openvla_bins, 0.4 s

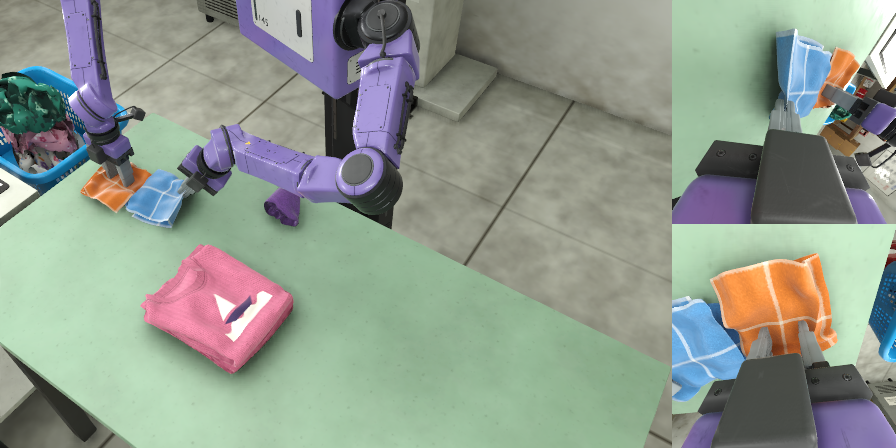R -499 -112 1438, 0 65 76, -84 -41 35, 40. L -330 -77 1370, -59 36 73, -74 -60 -30, 2. Base. Camera 1835, 0 -65 -76

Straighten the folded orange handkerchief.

128 128 128 128 128 128 108 133 136 133 130 126 136 0 128 128 128
